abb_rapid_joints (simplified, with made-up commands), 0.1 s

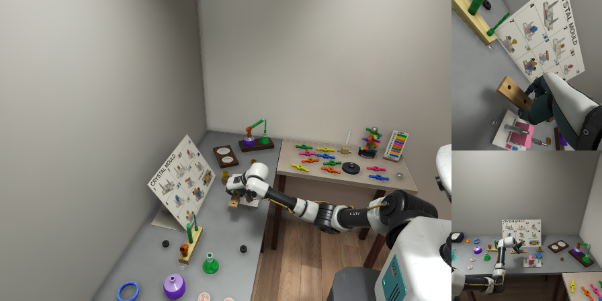R joints 24 32 90 15 -74 -8, 540 -490 118, 0 -35 -94, 100 0 0, 20, tips 14 23 124, 16 71 125, 6 45 64, -10 42 57, -22 41 52. Torso joints 361. Base. Camera 333 375 974, 23 -79 -56, -97 -26 -3
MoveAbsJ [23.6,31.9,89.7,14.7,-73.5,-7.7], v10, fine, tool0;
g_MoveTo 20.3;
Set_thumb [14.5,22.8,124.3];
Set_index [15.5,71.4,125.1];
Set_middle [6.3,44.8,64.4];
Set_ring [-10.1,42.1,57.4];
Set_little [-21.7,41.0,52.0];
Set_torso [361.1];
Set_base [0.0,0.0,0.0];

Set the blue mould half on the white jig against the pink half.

MoveAbsJ [26.1,22.5,87.0,5.5,-73.3,-8.7], v400, fine, tool0;
g_MoveTo 5.0;
Set_thumb [14.7,28.8,123.3];
Set_index [15.9,65.7,124.0];
Set_middle [6.3,44.8,64.5];
Set_ring [-10.3,42.9,56.6];
Set_little [-21.3,41.4,52.0];
